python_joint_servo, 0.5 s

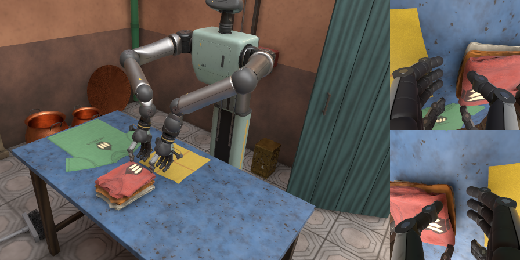R joints 81 18 -100 85 -70 -23 -24, 600 -59 878, 29 -1 -96, -96 1 -29, 41, tips 0 -30 145, 23 28 147, 0 28 146, -23 28 147. L joints 95 21 -123 92 -45 -5 -19, 594 67 879, 23 -18 -96, 97 4 23, 40, tips 0 30 145, 23 -28 147, 0 -28 146, -23 -28 147. Torso joints 791. Base. Camera 1403 881 1716, -70 -53 -48, -63 77 6
right.servo_j([1.422, 0.311, -1.751, 1.486, -1.214, -0.401, -0.417])
right.gripper.move(0.041)
right.move_thumb(0.000, -0.030, 0.145)
right.move_index(0.023, 0.028, 0.147)
right.move_middle(0.000, 0.028, 0.146)
right.move_ring(-0.023, 0.028, 0.147)
left.servo_j([1.666, 0.373, -2.141, 1.605, -0.781, -0.090, -0.331])
left.gripper.move(0.040)
left.move_thumb(0.000, 0.030, 0.145)
left.move_index(0.023, -0.028, 0.147)
left.move_middle(0.000, -0.028, 0.146)
left.move_ring(-0.023, -0.028, 0.147)
torso.move(0.791)
base.move(0.000, 0.000, 0.000)

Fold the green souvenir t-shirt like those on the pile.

right.servo_j([1.426, 0.347, -1.734, 1.562, -1.256, -0.384, -0.374])
right.move_middle(0.000, 0.029, 0.147)
left.servo_j([1.693, 0.400, -2.147, 1.681, -0.801, -0.092, -0.298])
left.gripper.move(0.041)
left.move_thumb(0.000, 0.031, 0.145)
torso.move(0.794)
